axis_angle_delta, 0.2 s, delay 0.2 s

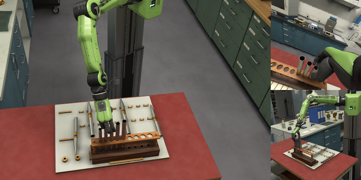R 505 -560 1138, 13 19 -97, 83 -56 0, 26, tips 15 26 124, 24 67 126, 6 67 125, -10 40 66. Base. Camera 1192 -1070 2167, -54 49 -68, 63 77 6

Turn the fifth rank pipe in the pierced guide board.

position: 0.0 0.0 -0.1; rotation: -0.54 0.84 -0.09 0.3; gripper: 1.9; thumb: 0.0 0.5 0.0; index: -0.1 -0.6 0.0; middle: 0.0 -0.5 0.0; ring: 0.0 0.0 0.0
